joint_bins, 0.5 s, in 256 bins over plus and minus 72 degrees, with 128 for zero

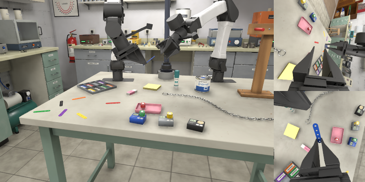R joints 9 14 87 76 61 86, 382 -126 174, -2 49 -87, 97 22 10, 11. L joints 60 -6 122 8 104 -106, 348 -35 198, 61 -58 -54, 6 -65 76, 29. Camera 1179 -95 322, -94 -7 -33, -7 100 -1

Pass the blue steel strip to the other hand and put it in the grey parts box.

128 128 128 128 128 128 5 129 139 118 124 132 129 100
